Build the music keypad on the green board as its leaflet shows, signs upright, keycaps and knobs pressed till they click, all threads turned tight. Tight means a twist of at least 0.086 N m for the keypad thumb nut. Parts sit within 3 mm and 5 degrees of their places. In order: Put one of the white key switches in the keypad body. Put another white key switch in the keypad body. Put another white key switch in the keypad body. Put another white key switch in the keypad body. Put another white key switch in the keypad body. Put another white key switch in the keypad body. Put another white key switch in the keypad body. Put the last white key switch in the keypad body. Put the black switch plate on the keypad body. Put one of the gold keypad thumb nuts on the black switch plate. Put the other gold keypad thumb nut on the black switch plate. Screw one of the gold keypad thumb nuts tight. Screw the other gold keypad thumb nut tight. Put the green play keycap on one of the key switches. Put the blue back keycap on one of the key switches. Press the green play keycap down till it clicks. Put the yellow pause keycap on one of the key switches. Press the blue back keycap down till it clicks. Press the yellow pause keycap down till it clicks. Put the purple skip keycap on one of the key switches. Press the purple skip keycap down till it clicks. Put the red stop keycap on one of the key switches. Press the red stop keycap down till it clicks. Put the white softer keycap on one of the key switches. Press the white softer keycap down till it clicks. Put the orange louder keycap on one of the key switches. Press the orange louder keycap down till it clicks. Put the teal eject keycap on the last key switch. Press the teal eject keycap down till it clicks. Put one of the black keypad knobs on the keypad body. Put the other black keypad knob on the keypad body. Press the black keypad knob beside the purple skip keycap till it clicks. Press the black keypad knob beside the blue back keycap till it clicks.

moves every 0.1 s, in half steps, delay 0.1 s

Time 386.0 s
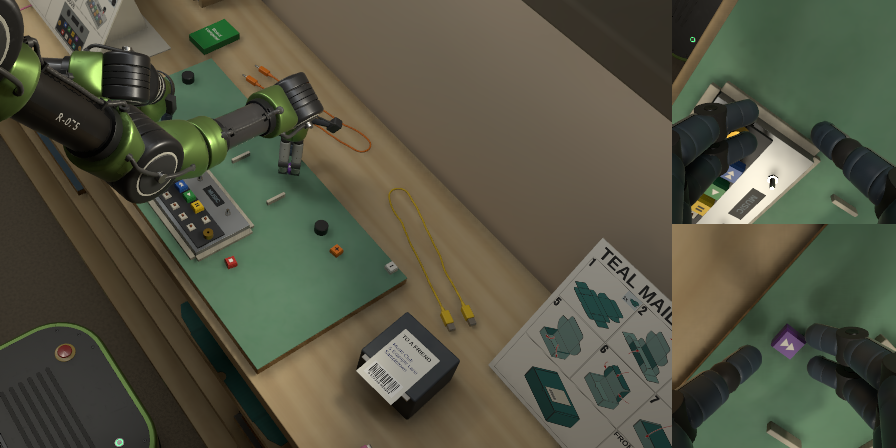C553 R508794502500600500491500400025t500478646i512521647m488521647e453706424 L446783497499600500533500594033t500526646i512476647m488476647e354718478

R499514498t500506500i500494500m500494500
Rt500506500i500494500m500494500
Rt500503500i500494500m500497500
Rt500502499i500498499m500498499
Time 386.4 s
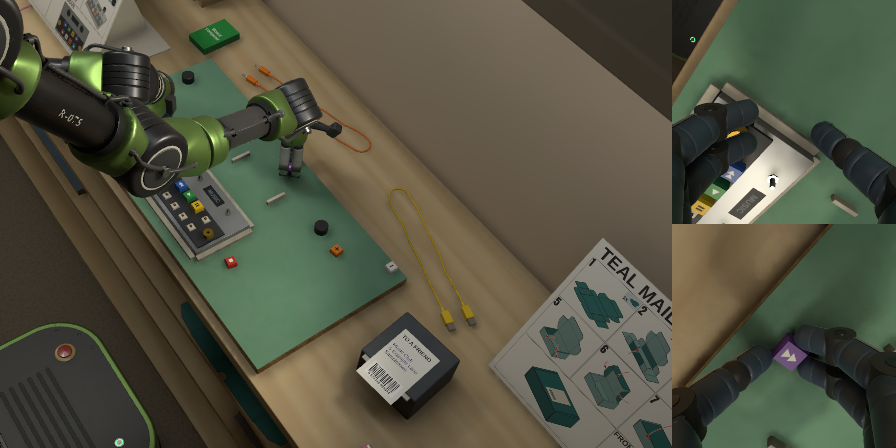C553 R508797502500600500491500400014t500484646i512515648m488515647e454705425 L446783497499600500533500594033t500526646i512476647m488476647e354718478

Rt500505498i500496498m500495498
Rt500506497i500496498
hold
hold
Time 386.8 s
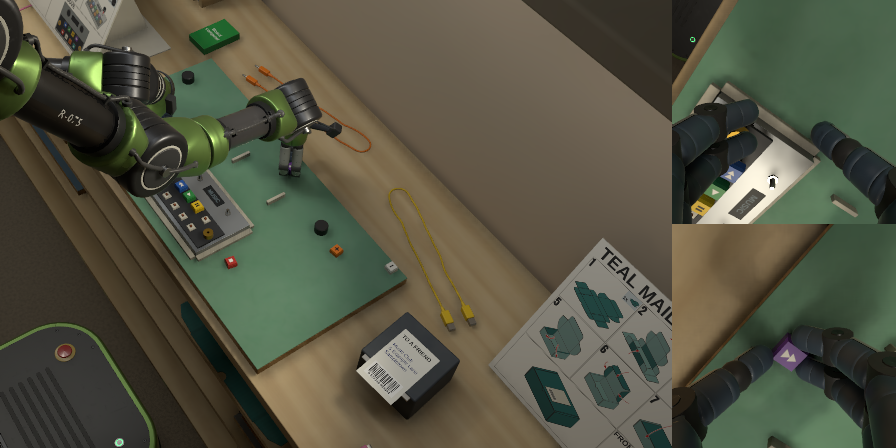C553 R508797502500600500491500400012t500485645i512513647m488514647e454705425 L446783497499600500533500594033t500526646i512476647m488476647e354718478

R496498495
R498490497
R498476497
R498462497500496500500
R489460488500486500500
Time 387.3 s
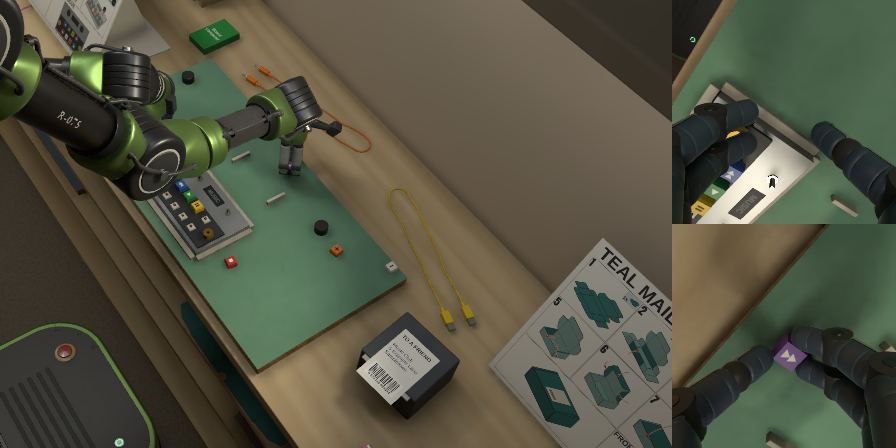C553 R508794502500600500491500400012t500485645i512513647m488514647e452706424 L446783497499600500533500594033t500526646i512476647m488476647e354719478

R477466480500468500500
R455470456500442500500
R435470436500418500500
R417474419500402500500
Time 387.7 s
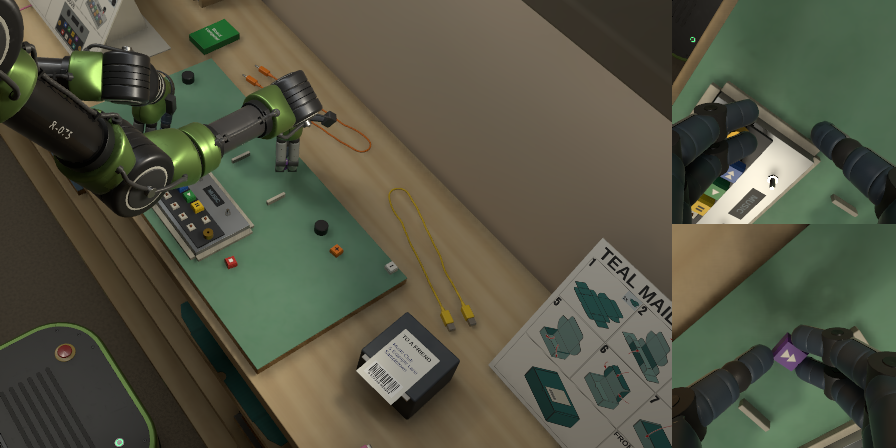C553 R503789497501600500513499401012t500485645i512513647m488514647e450709420 L446783497499600500533500594033t500526646i512476647m488476647e354718478

R410478413501394502500
R403486407500392503500
R401494404500392503500
R400498403498392501500
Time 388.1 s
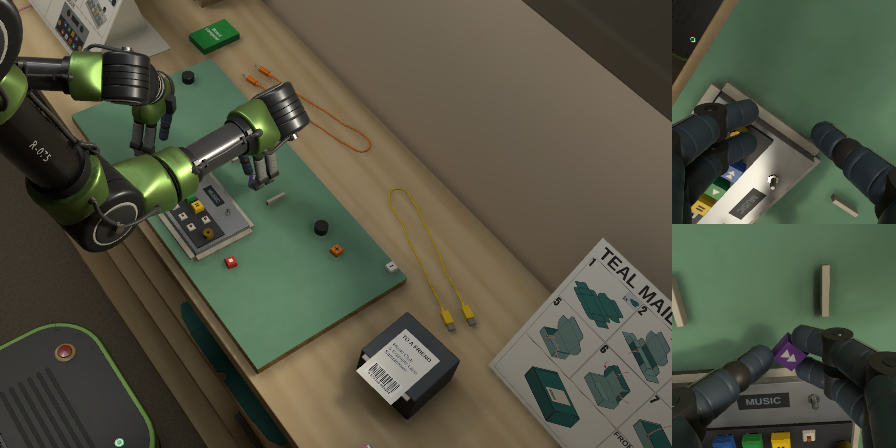C553 R488786482501600500567499426012t500485645i512513647m488514647e441714409 L446783496499600500533500594033t500526646i512476647m488476647e354718478

R401502404498396501500
R415508419497414502500
R436516438497436502500
R464516465497462502500
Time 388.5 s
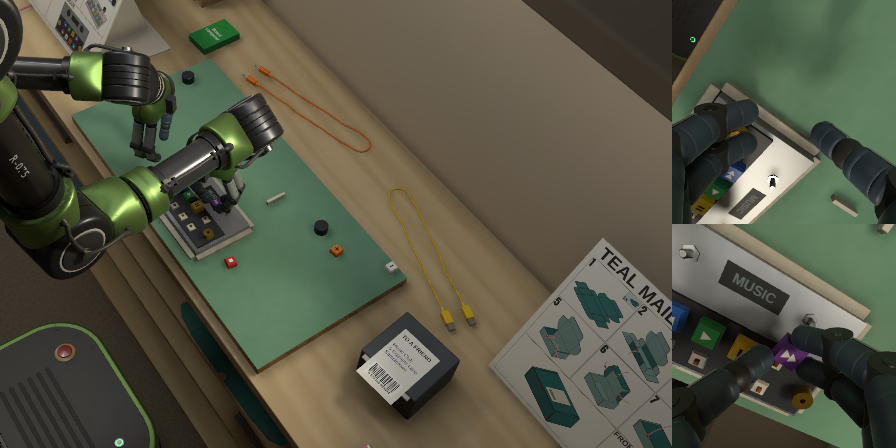C553 R473786468501600501596499474012t500485645i512513647m488514647e432717400 L446783497499600500533500594033t500526646i512476647m488476647e354718478

R482510483
hold
hold
hold
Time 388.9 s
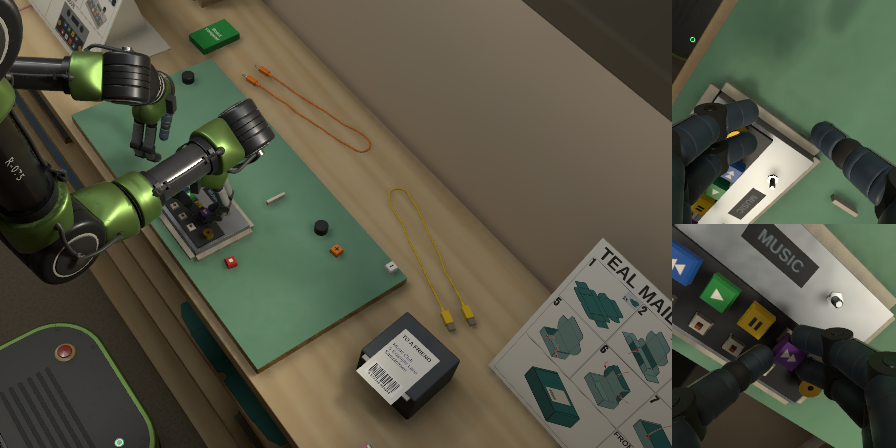C553 R470788464500600500599500485012t500485645i512513647m488514647e430718399 L446783497499600500533500594033t500526646i512476647m488476647e355718478

hold
R497500500500502500500
R498502501500504500500
R498506501
R498508501500504500500
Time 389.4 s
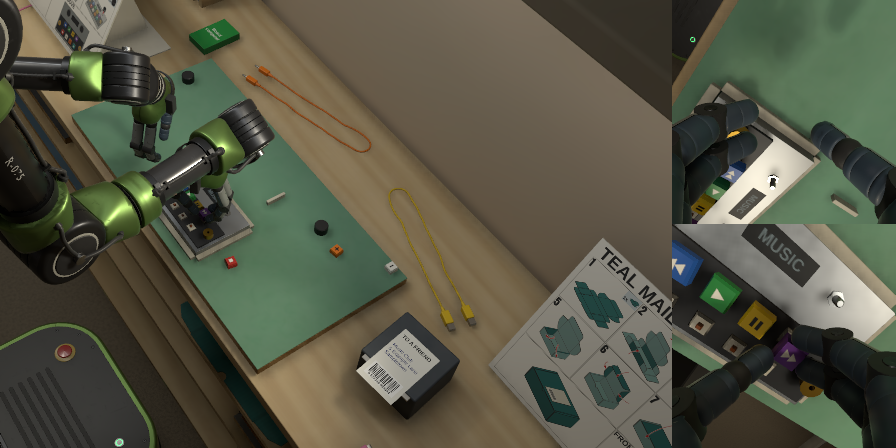C553 R470788464500600500599500484012t500485645i512513647m488514647e430718399 L446783496499600500533500594033t500526646i512476647m488476647e354718478

R499510498
R499512498
R499510498
hold
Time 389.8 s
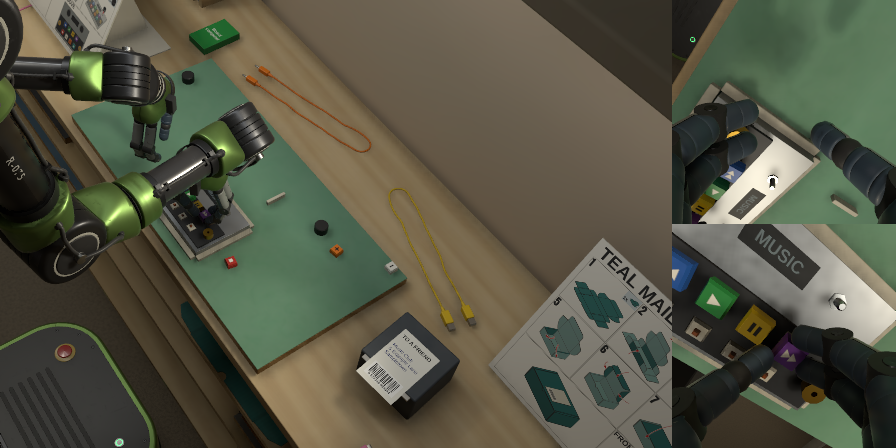C553 R470790465500600499599500483012t500485645i512513647m488514647e430718399 L446783497499600500533500594033t500526646i512476647m488476647e354718478

R499498498
hold
hold
hold
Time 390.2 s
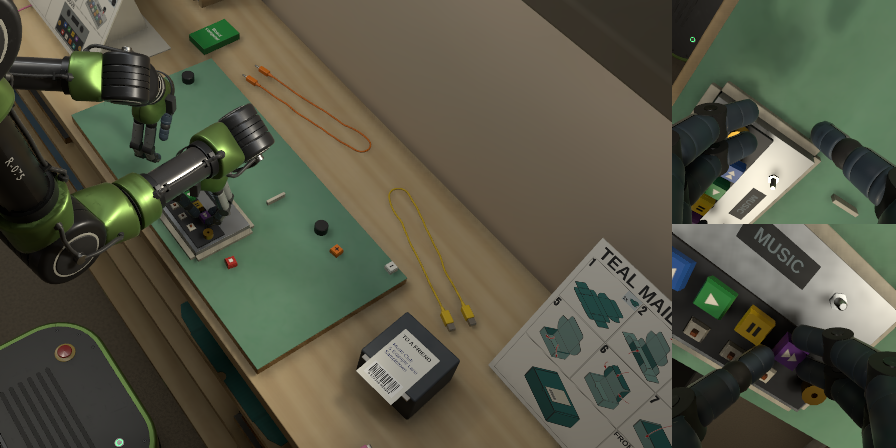C553 R470790464500600500599500483012t500485645i512514647m488514647e430718399 L446783496499600500533500594033t500526646i512476647m488476647e355718478

Rt500504499i500495498m500494498
hold
Rt500503500i500497499m500496499
Rt500501500i500499500m500499500
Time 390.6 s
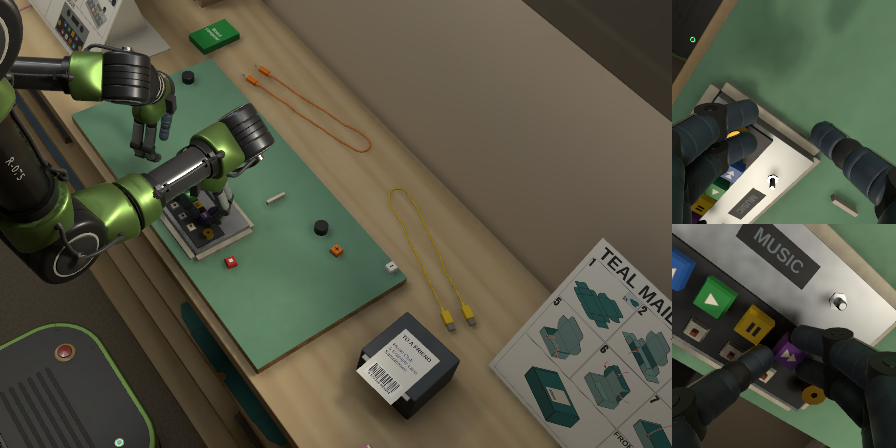C553 R470790464500600500599500483012t500485645i512513647m488514647e430718399 L446783497499600500533500594033t500526646i512476647m488476647e354718478

R497498500t500500499i500501500m500501500
Rt500498499i500503500m500503500
hold
hold
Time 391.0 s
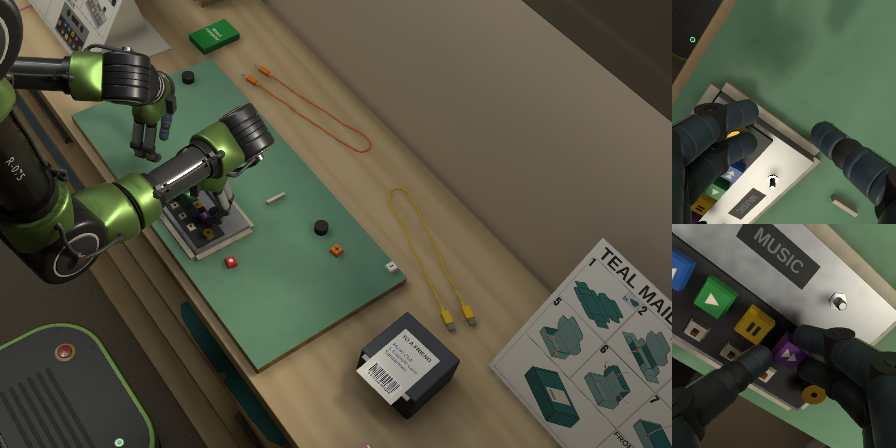C553 R470790464500600500599500483015t500484645i512515647m488516647e430718399 L446783497499600500533500594033t500526646i512476647m488476647e354718478

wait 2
Ri500501500m500501500
R500498500t500500501
R500494500
R500486500
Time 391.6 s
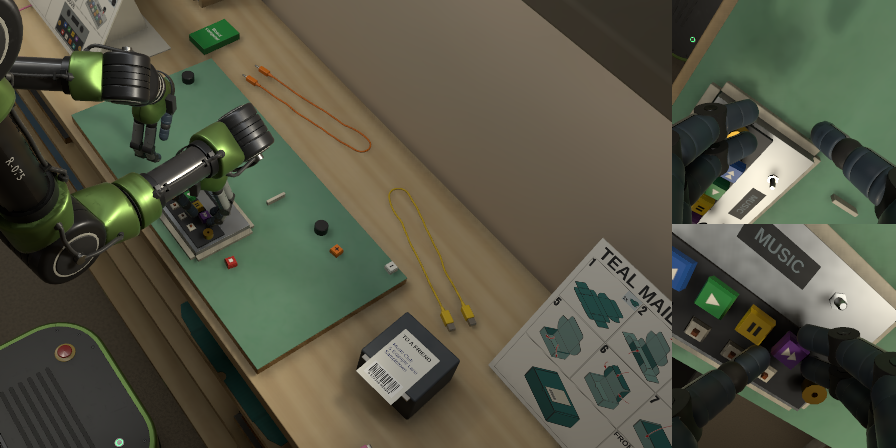C553 R470790464500600500599500483018t500482645i512517647m488518647e430718399 L446783497499600500533500594033t500526646i512476647m488476647e354718478

R499478498
R502478499m500499500
R508480497500500497500t500499500
R521482494499500488500
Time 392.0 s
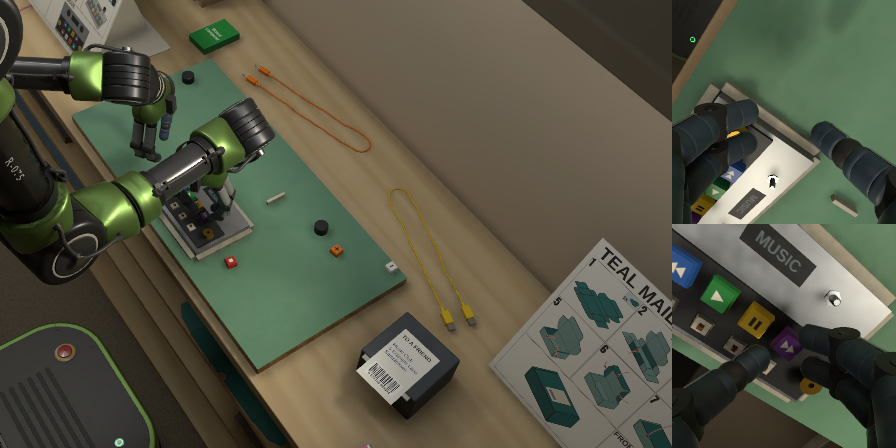C553 R470787465500600500599500483018t500482646i512517647m488518647e430718398 L446783497499600500533500594033t500526646i512476647m488476647e354718478

R530486493497500482500
R531488494497500480500
R524492495498500484500
R513496498
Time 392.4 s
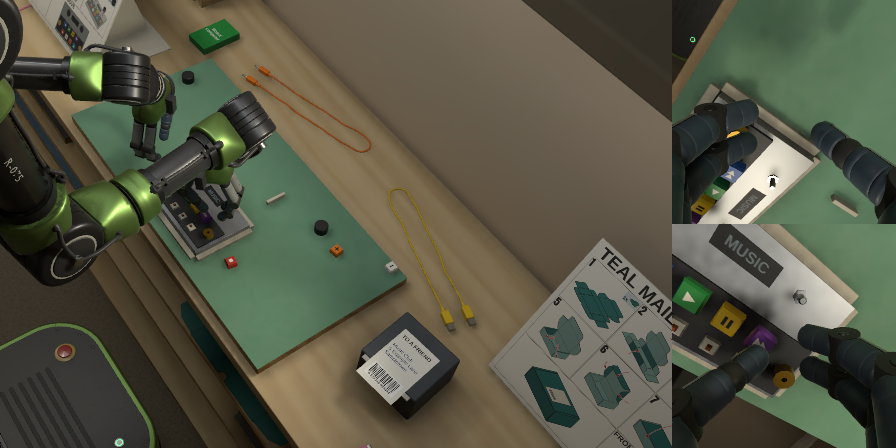C553 R475785464510599498598490483019t500481646i512517647m488517647e429718398 L446783497499600500533500594033t500526646i512476647m488476647e354718478

hold
hold
hold
R494498499
R474502502502506513500
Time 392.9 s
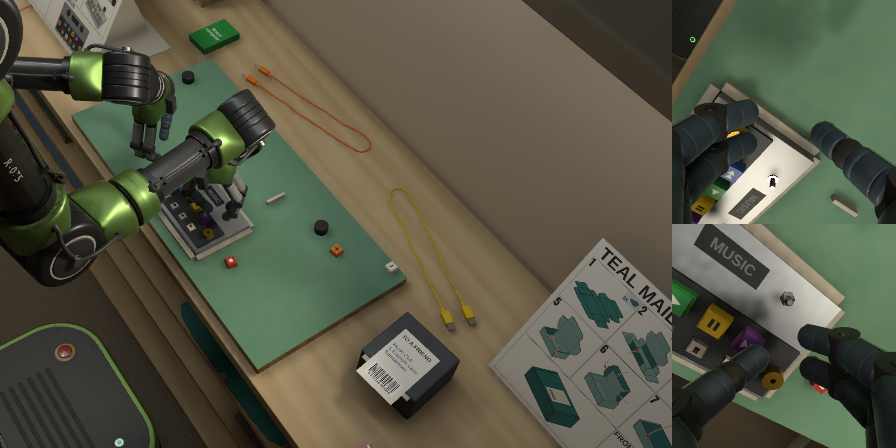C553 R476785464512599498598488483019t500481646i512517647m488517647e429718398 L446783497499600500533500594033t500526646i512476647m488476647e354718478

R455506506504512525500
R458516504504510522500
R477524502502506513500
R490528500
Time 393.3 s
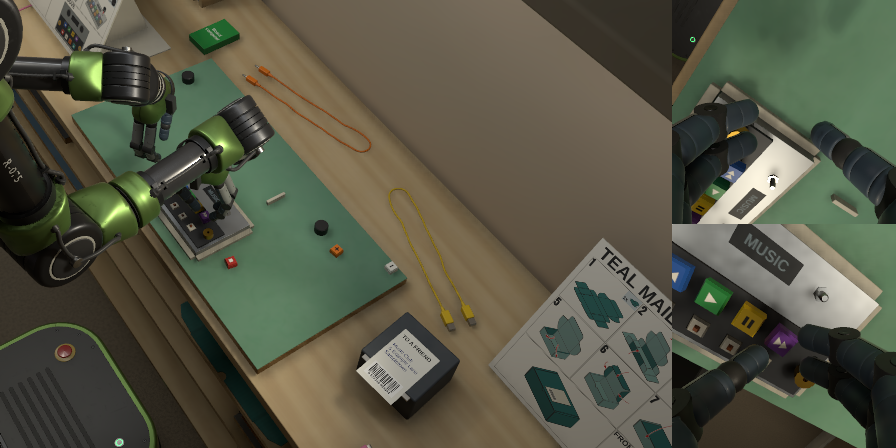C553 R470787464501600500598499478019t500481646i512517647m488517647e429718398 L446783497499600500533500594033t500526646i512476647m488476647e354718478

R497528500
hold
hold
hold
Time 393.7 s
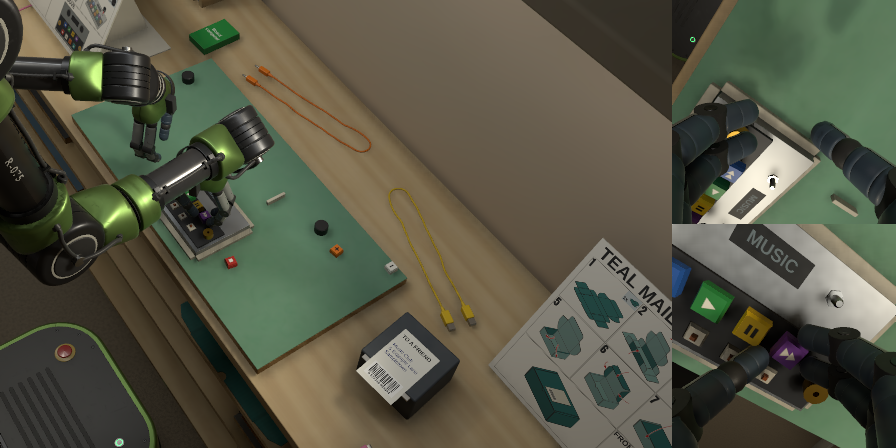C553 R470790464500600500597500478018t500482645i512517647m488517647e430718398 L446783497499600500533500594033t500526646i512476647m488476647e354718478

R499502498
hold
hold
Rt500505500i500494500m500494500
hold
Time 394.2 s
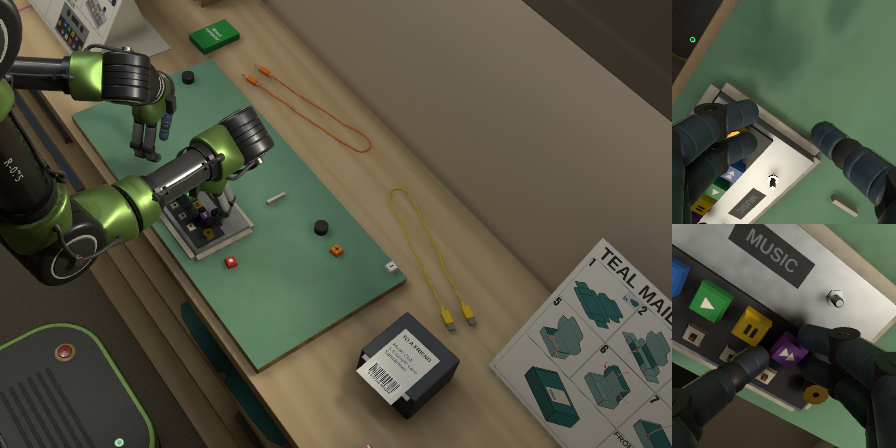C553 R470791464500600500597500477018t500482645i512517647m488517647e430718398 L446783497499600500533500594033t500526646i512476647m488476647e355718478

Rt500505500i500494500m500493499
Rt500502499i500498499m500498499
Rt500505498i500495498m500496498
Rt500506497m500495498
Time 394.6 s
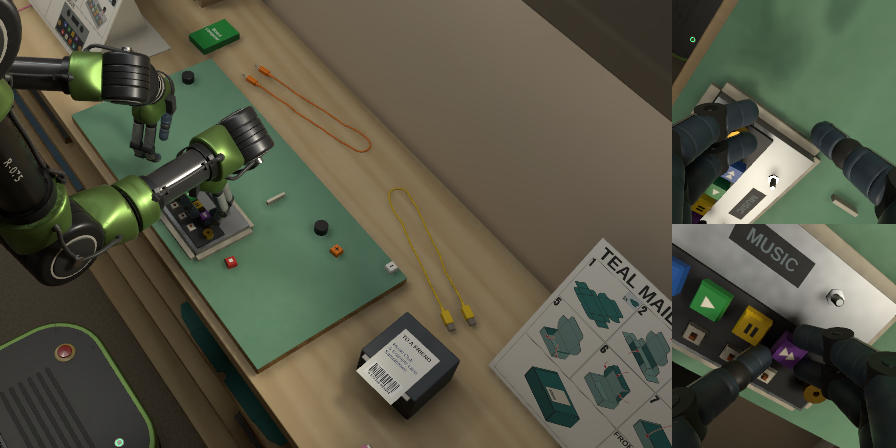C553 R470791464500600500597500478013t500483646i512514647m488513647e430718398 L446783496499600500533500594033t500526646i512476647m488476647e355718478

R498502501500498500500i500494498
R498500501500494500500t500506498
R498500501500490500500
R500500500502486499500
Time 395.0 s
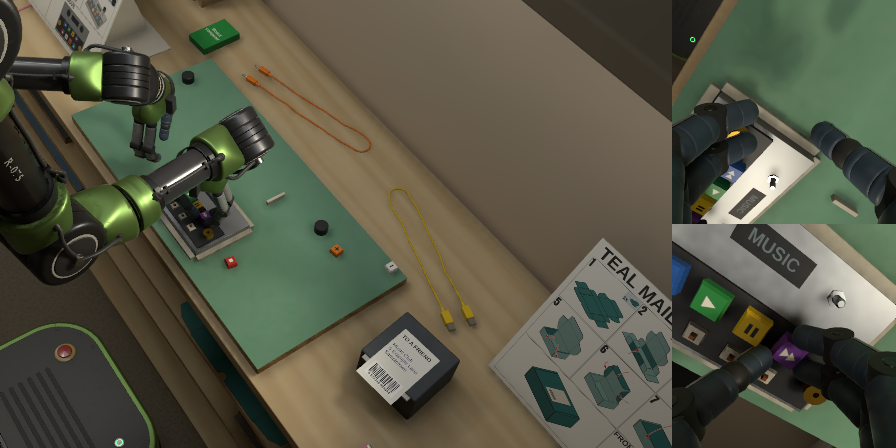C553 R470791464500600500598500480012t500484645i512514647m488512647e430718398 L446783496499600500533500594033t500526646i512476647m488476647e355718478

R500500500500488500500
hold
hold
hold
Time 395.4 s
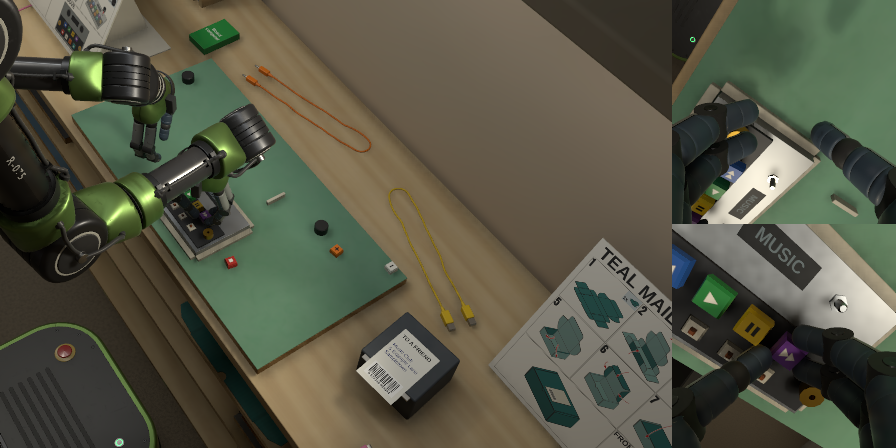C553 R470791464500600500599500486012t500484645i512514647m488512647e431718399 L446783497499600500533500594033t500526646i512476647m488476647e355718478

Rt500504499i500496499m500497499
R497498500t500501500i500499500m500499500
Rt500499500i500501500m500501500
R497498500t500498500i500502500m500502500
R499496498t500498500i500502500m500502500
R499494498t500498500
R499488498m500501500
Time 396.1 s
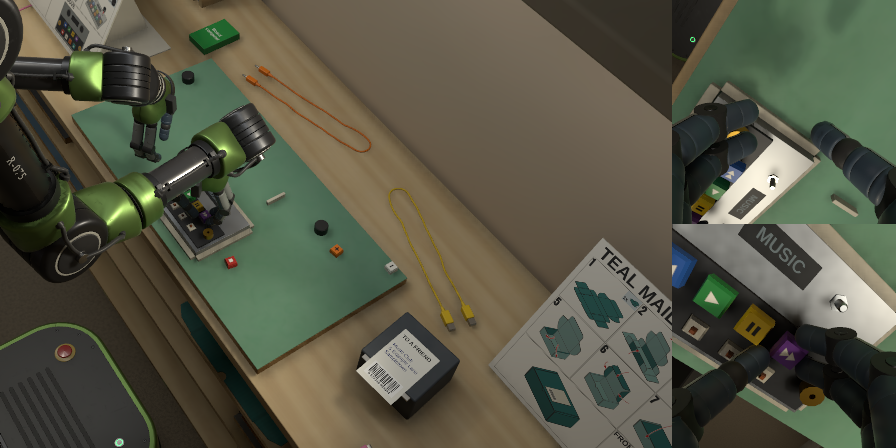C553 R470790464500600500599500486017t500482645i512516647m488515647e431718399 L446783497499600500533500594033t500526646i512476647m488476647e355718478

R499480498t500500499i500502500m500503500
R502476499t500501500i500501499
R509476498500500497500
R520480497499500488500
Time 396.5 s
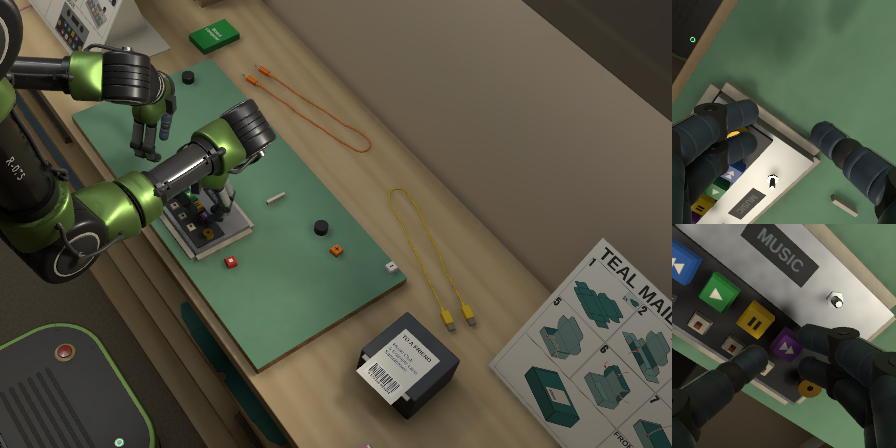C553 R470788464500600500599500486019t500481645i512517647m488517647e430718399 L446783497499600500533500594033t500526646i512476647m488476647e354718478

R529484496498500481500m500500499
R528488494497500480500
R524492495498500484500
R515496496497500490500
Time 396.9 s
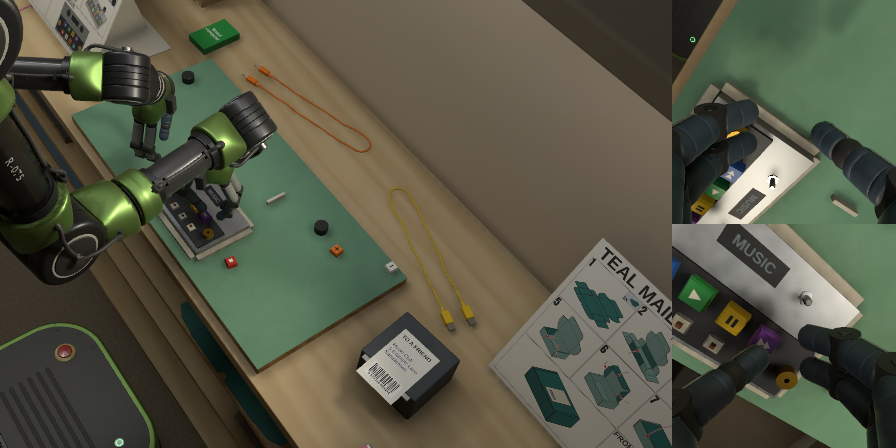C553 R475785464509600499599491486019t500482645i512517646m488517646e430718398 L446783497499600500533500594033t500526646i512476647m488476647e354718478

hold
hold
hold
hold
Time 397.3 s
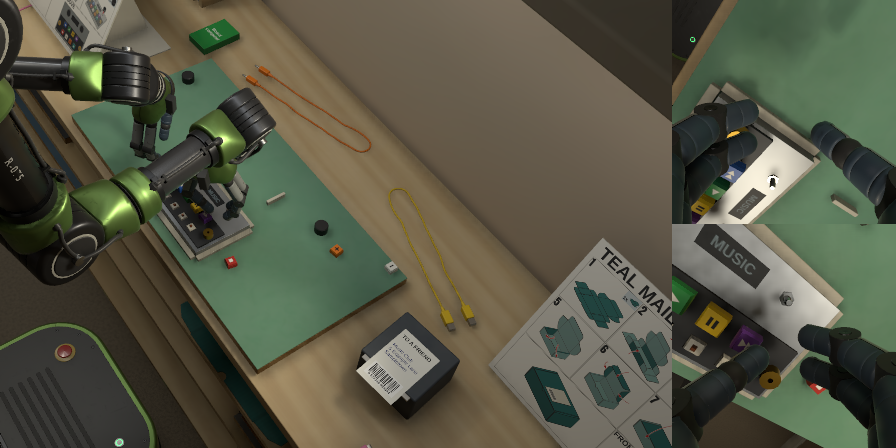C553 R477785463512599498598488486019t500482645i512517646m488517646e430718398 L446783497499600500533500594033t500526646i512476647m488476647e354718478

R471502502502494513500
R451506504504488525500
R454516505502488523500
R472524503
R490528500502498506500
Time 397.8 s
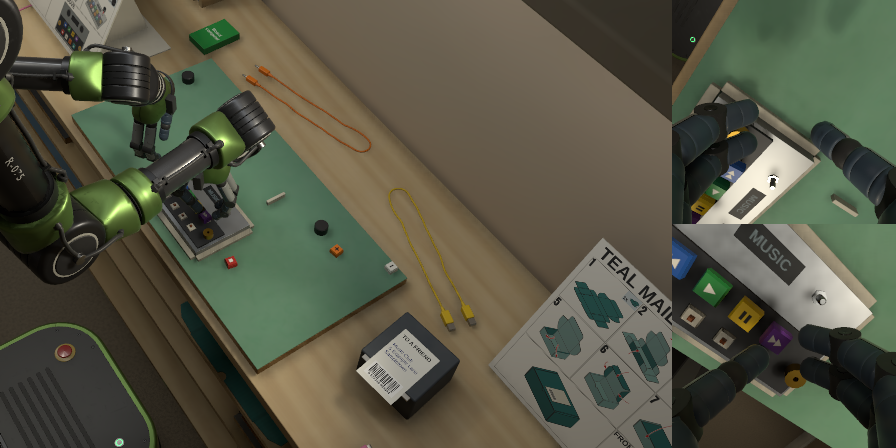C553 R470786464502600499600498491019t500482645i512517646m488517646e430718399 L446783497499600500533500594033t500526646i512476647m488476647e354718478

R497528500501500502500
R499518498
hold
hold
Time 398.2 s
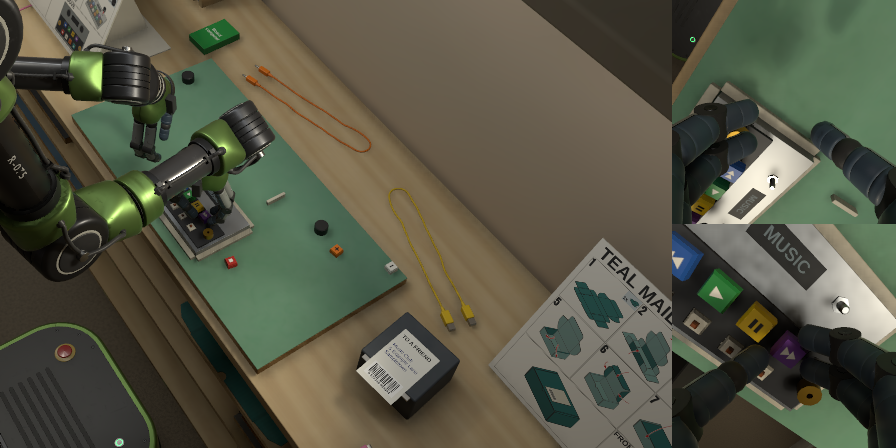C553 R470791464500600500600500491019t500482645i512517646m488517646e431717400 L446783497499600500533500594033t500526646i512476647m488476647e354718478

hold
Rt500504500i500496500m500497500
Rt500505500i500495500m500496500
Rt500505500i500495500m500496500
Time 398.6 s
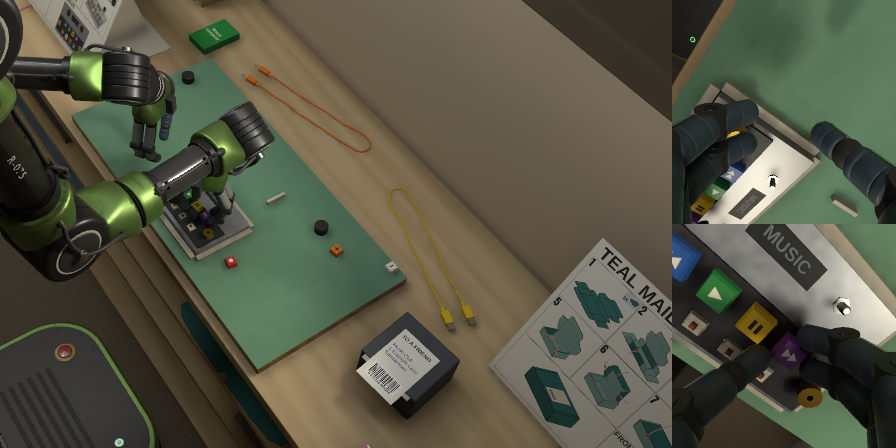C553 R470791464500600500600500491015t500484646i512516647m488515646e431717399 L446783497499600500533500594033t500526646i512476647m488476647e354718478

Rt500499500i500500499m500496500
Rt500503499i500498499m500499500
Rt500507497i500495498m500497498
Ri500496499m500498499
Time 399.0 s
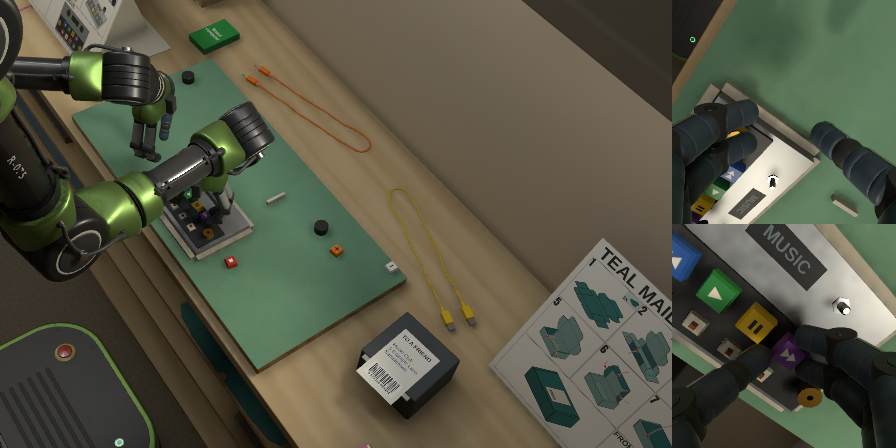C553 R470791464500600500600500491013t500484646i512515646m488514647e431717399 L446783497499600500533500594033t500526646i512476647m488476647e354718478

R497500500500504500500t500505498
R500500500500506500500
R500500500500508500500
R500500500500508500500
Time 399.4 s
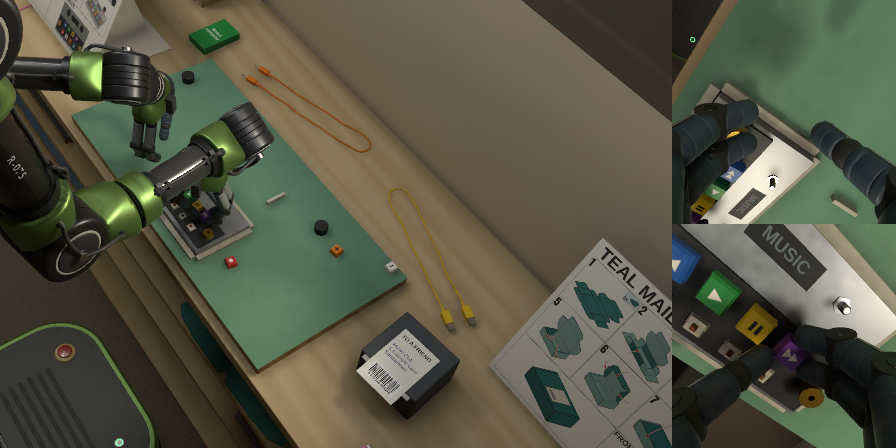C553 R470791464500600500599500489013t500485645i512515647m488514646e431718399 L446783497499600500533500594033t500526646i512476647m488476647e354718478

hold
R499500498500504500500i500496499m500497499
hold
Rt500506499i500495499m500496499
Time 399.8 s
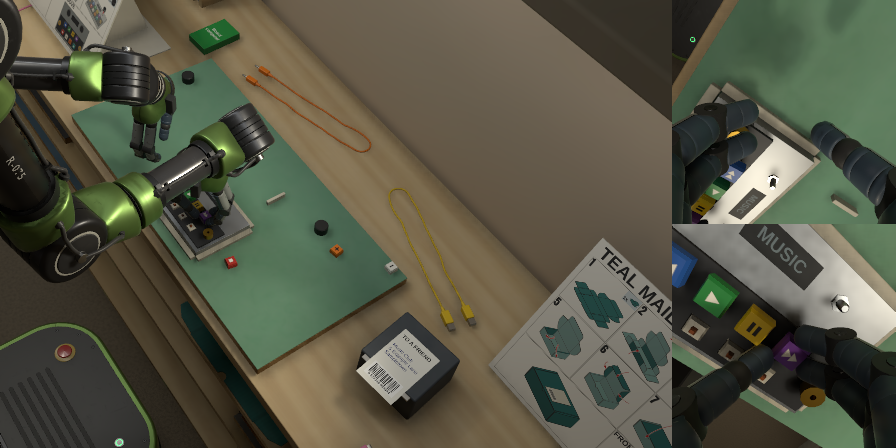C553 R470791464500600500599500486013t500485645i512515647m488514646e430718399 L446783497499600500533500594033t500526646i512476647m488476647e355718478

hold
Rt500506498
Rt500503498i500498499m500498499
Rt500500499i500500499m500501500
R500498500t500498500i500502500m500502500
Rt500498500i500502500m500503500
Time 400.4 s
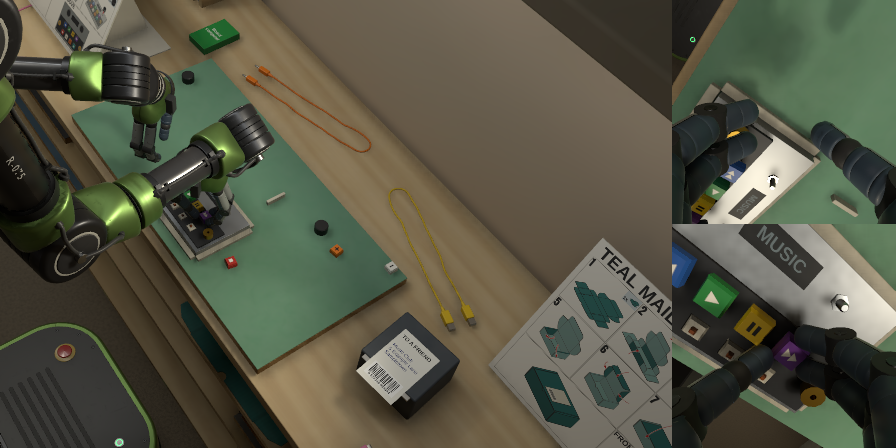C553 R470791464500600500599500486015t500484645i512516647m488515646e430718399 L446783497499600500533500594033t500526646i512476647m488476647e355718478

Ri500502500m500502500
R497498500t500499500m500501500
hold
Rt500499500
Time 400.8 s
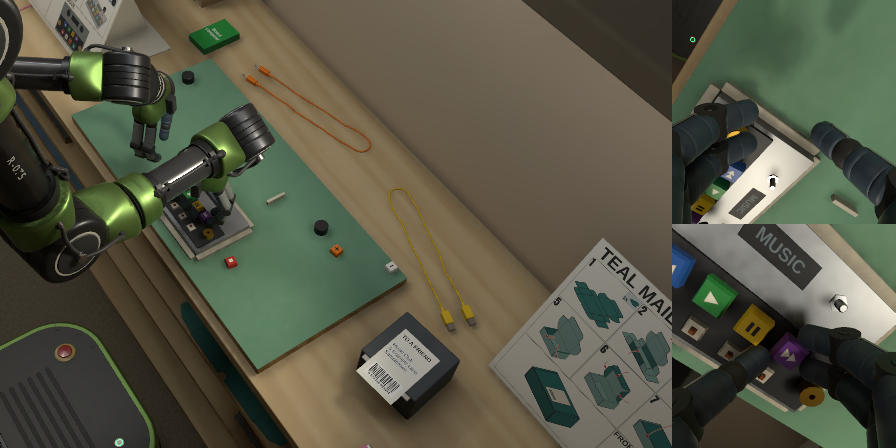C553 R470791464500600500599500486018t500482645i512518647m488517646e430718399 L446783497499600500533500594033t500526646i512476647m488476647e355718478

hold
R499498498
R499492498
R499482498
R502476499
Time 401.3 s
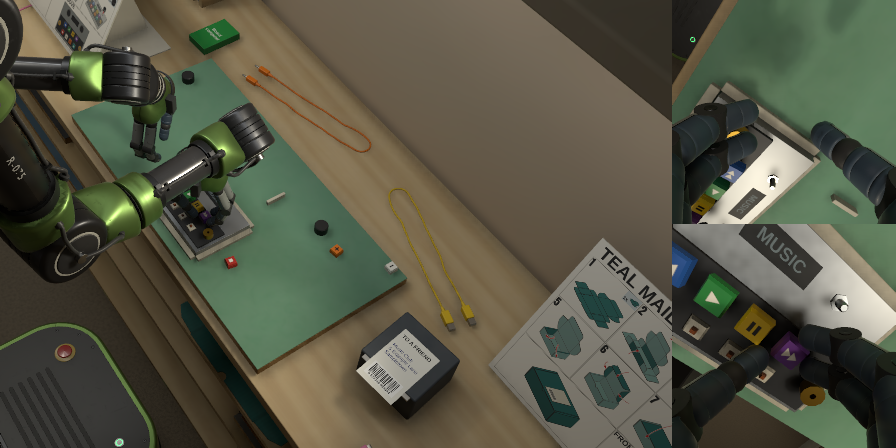C553 R470790464500600500599500486019t500482645i512518647m488517646e430718399 L446783497499600500533500594033t500526646i512476647m488476647e354718478

R503474498
R513478498501500494500
R525482496499500486500
R531486494497500480500
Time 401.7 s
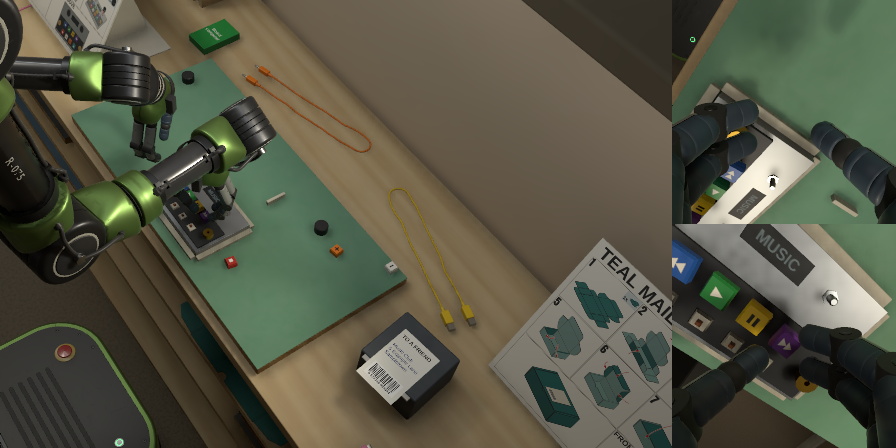C553 R471786464501600500599499486019t500482645i512518647m488517646e430718399 L446783497499600500533500594033t500526646i512476647m488476647e354718478

R528490494496500481500
R519494496498500487500
hold
hold
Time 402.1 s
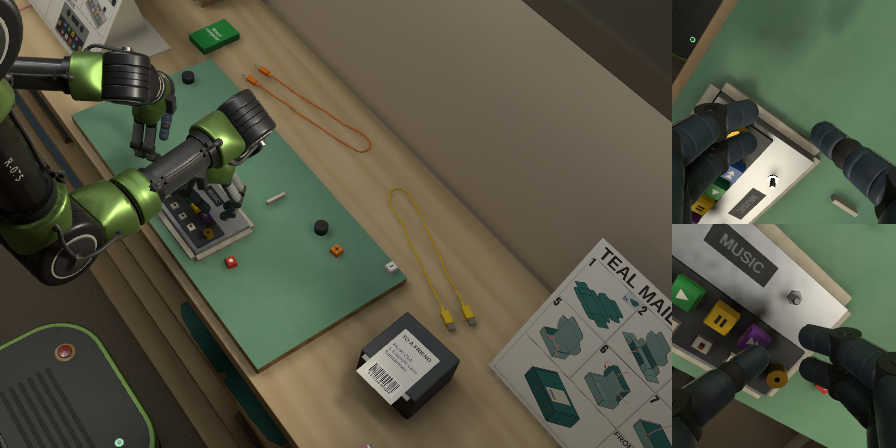C553 R476785463511599498598489486019t500482645i512518647m488517646e430718398 L446783497499600500533500594033t500526646i512476647m488476647e354718478

hold
hold
R499504498t500493500i500507500m500508500 L492498519500486500500
R499508498 L482500543500468500500
R499510498 L467512582500442500500
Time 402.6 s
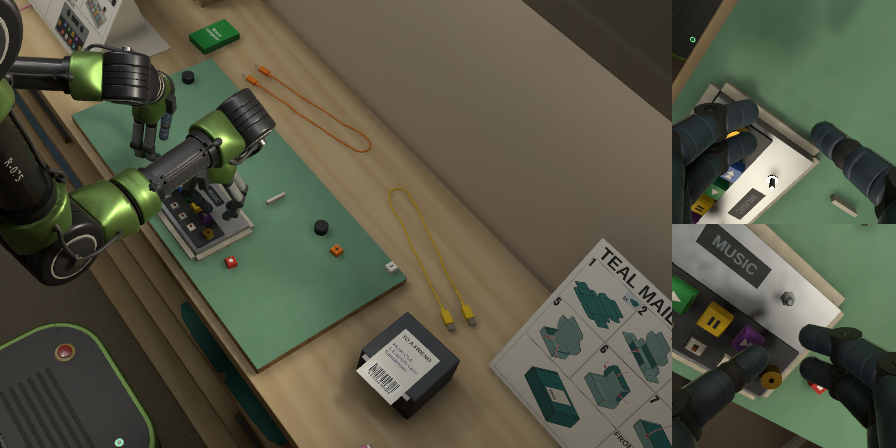C553 R476785463512599498598488486022t500480645i512519647m488518646e429718398 L446783497499600500532500595033t500526646i512476647m488476647e355718478

R500510500 L455524616499418498500
R499512498 L446536638500402500500
R497514500 L445538641502400499500
R497516500 L453536618503416500500
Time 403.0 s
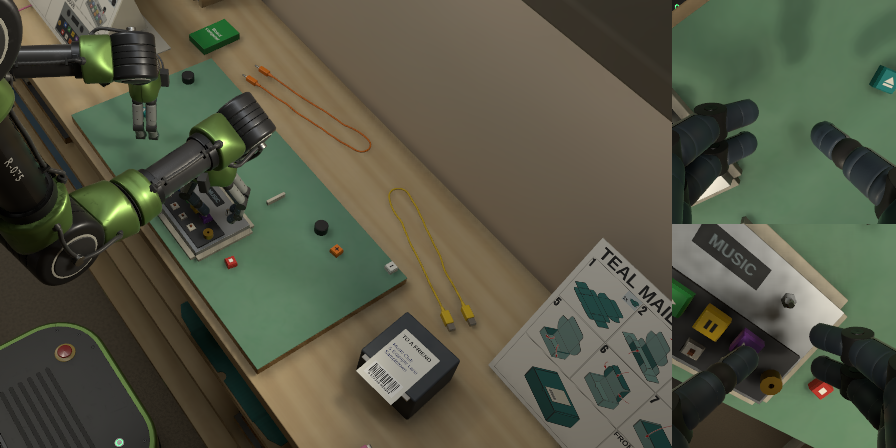C553 R476787463512599498598488486033t500475645i512525647m488525647e430718398 L438787517500600499483501599033t500526646i512476647m488476647e360718479

R499520498 L463530588503436500500
R502520499500500497500 L478520551501462502500
R502516499t500497502
R502502499
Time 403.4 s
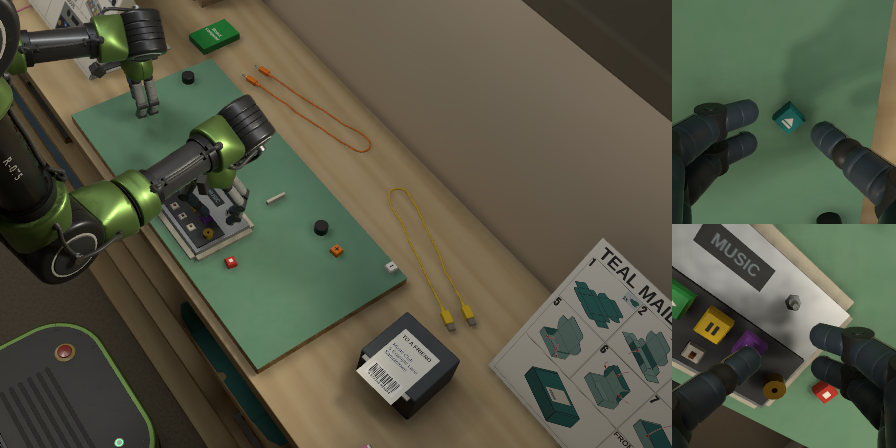C553 R476788463511599499598489486031t500477644i512525647m488525647e430718399 L433792532501600499450501587033t500526646i512476647m488476647e365718482

R502488499t500496503
R502480499
R499474498499498498500t500497501
R498476494500486500500t500500499
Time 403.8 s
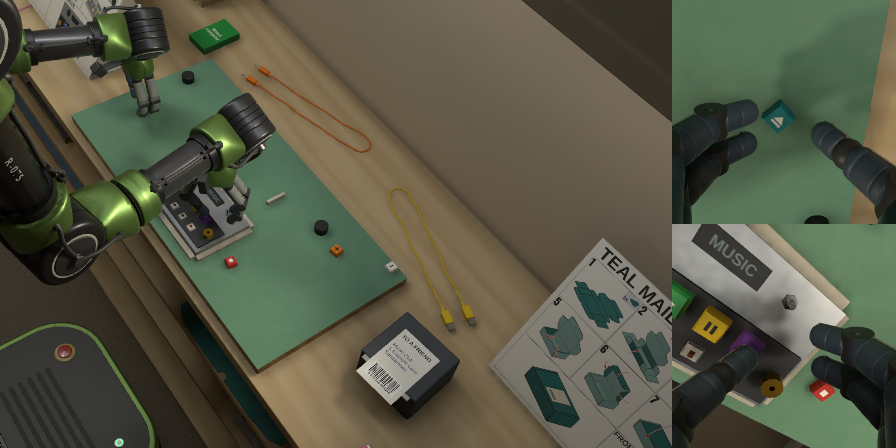C553 R477787464512599498598488486034t500473646i512525647m488525647e430718398 L433792532500600500449500586033t500526646i512476647m488476647e365718482

R499480488503468498500t500501499
R504486482510444487500
R505490476519424476500
R507490472519404468500
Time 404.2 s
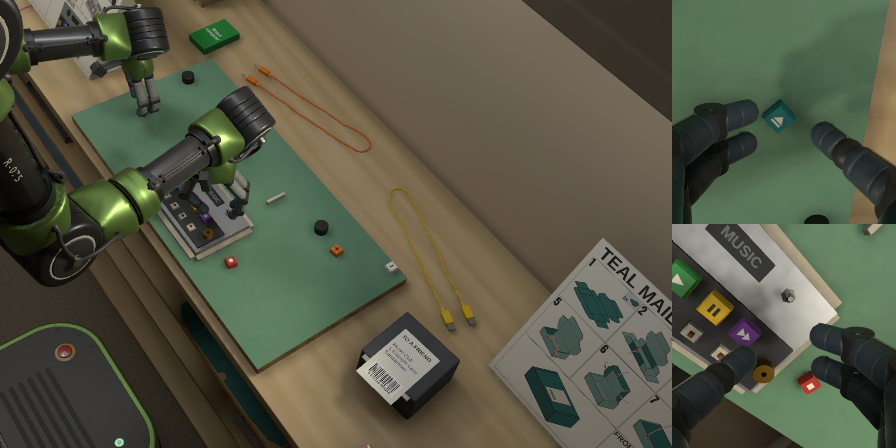C553 R477783462514599503599486501034t500474646i512525647m488525647e429718397 L433792532500600500449500586033t500526646i512476647m488476647e365718482

R506492471515390466500 L499498498
R506494471502380469500
R507496472491374472500
R508500474477372480500
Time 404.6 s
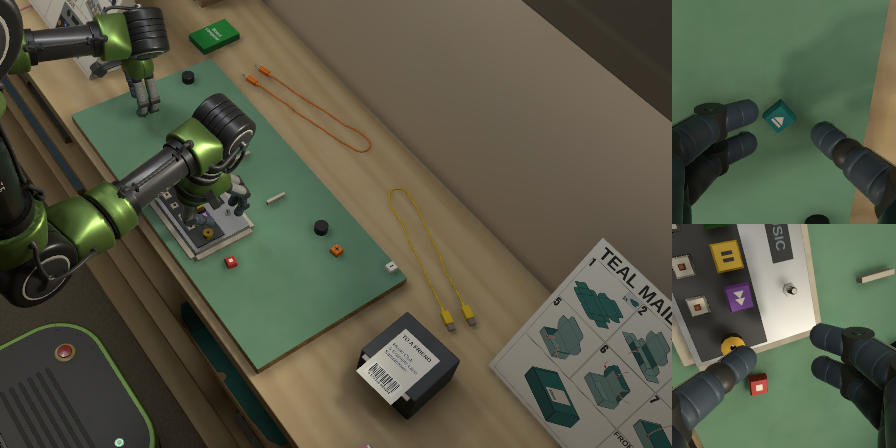C553 R479782458524594524577467554034t500474646i512525647m488525647e422718390 L433792532500600500449500586033t500526646i512476647m488476647e365718482

R511502474468374487500
R512506476459382498500
R510508477455388506500
R510508477456396511500
